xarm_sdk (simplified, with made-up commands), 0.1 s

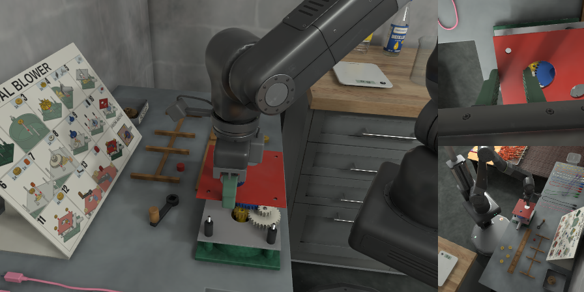R 353 305 146, 1 0 -100, 46 -89 1, 31. Base. Camera 145 662 514, 46 -70 -55, -82 -57 3
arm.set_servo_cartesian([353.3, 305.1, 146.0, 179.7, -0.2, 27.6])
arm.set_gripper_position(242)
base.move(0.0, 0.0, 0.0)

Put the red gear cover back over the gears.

arm.set_servo_cartesian([343.0, 312.2, 138.4, 179.8, 0.1, 27.6])
arm.set_gripper_position(0)
base.move(-0.1, -0.1, 0.0)
